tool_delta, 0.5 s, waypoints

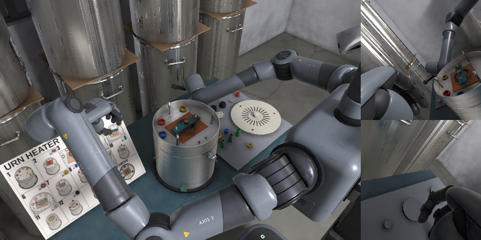R 83 929 1043, 1 100 -1, 40 0 92, 15, tips 18 24 107, 26 68 109, 6 44 74, -13 40 67. L -196 619 599, 18 94 30, -49 35 -80, 20, tips 17 -29 123, 25 -65 125, 6 -65 124, -14 -66 121. Base. Camera 991, 0 70 71, 100 0 0

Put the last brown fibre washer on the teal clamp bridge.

R496493560499500502501t500500500i500500500m500500500r500500499 L500500500500500500501t500501500i500500500m500500500r500500500 B500500500
